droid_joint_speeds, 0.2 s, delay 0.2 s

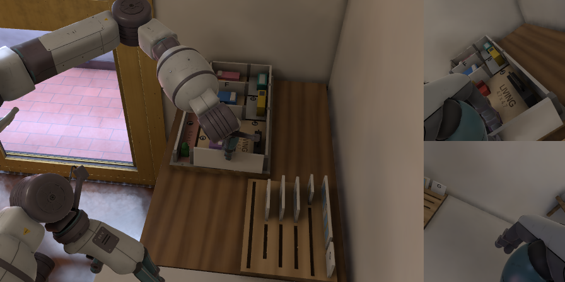R joints 124 43 -76 127 62 -98 81, 651 -74 250, 0 -1 -100, 100 -5 0, 119, tips 21 -14 152, 30 130 154, 6 130 155. L joints 133 62 -111 103 68 -107 139, 690 488 79, -1 1 -100, 17 -98 -1, 2, tips 22 -45 153, 30 -68 154, 6 -69 154. Torso joints 356. Base. Camera 947 -425 1042, -23 68 -70, 95 33 0

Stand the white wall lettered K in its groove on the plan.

[0.00, 0.00, 0.00, 0.00, 0.00, 0.00, 0.00, 0.00, 0.000, 0.000, 0.000, 0.000, 0.000, 0.000, 0.000, 0.000, 0.000, 0.00, 0.05, 0.01, -0.03, -0.04, 0.01, -0.05, 1.00, 0.000, 0.000, 0.000, 0.000, 0.000, 0.000, 0.000, 0.000, 0.000, 0.000, 0.000, 0.000, 0.00]
